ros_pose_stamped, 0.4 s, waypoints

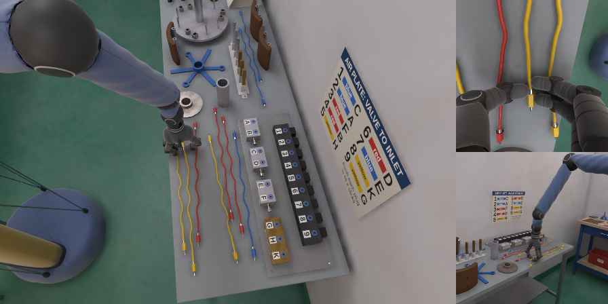R 272 -855 -1, 1 1 -100, -26 97 1, 5, tips 0 -16 158, 15 8 160, -15 15 160. Base. Camera -267 -1114 1041, 47 6 -88, 11 -99 -1
pose: {position: {x: 0.2724, y: -0.8550, z: -0.0009}, orientation: {x: -0.129, y: 0.992, z: 0.004, w: 0.007}}
gripper: {position: 0.0049}
thumb: {thumb_x: 0.0000, thumb_y: -0.0161, thumb_z: 0.1583}
index: {index_x: 0.0152, index_y: 0.0077, index_z: 0.1597}
middle: {middle_x: -0.0152, middle_y: 0.0148, middle_z: 0.1599}
base: {forward: 0.0000, left: 0.0000, turn_left: 0.000}

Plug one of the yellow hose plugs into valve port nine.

pose: {position: {x: 0.2725, y: -0.8555, z: 0.0326}, orientation: {x: -0.129, y: 0.992, z: 0.002, w: 0.009}}
gripper: {position: 0.0000}
thumb: {thumb_x: 0.0000, thumb_y: -0.0136, thumb_z: 0.1573}
index: {index_x: 0.0152, index_y: 0.0049, index_z: 0.1589}
middle: {middle_x: -0.0152, middle_y: 0.0113, middle_z: 0.1581}
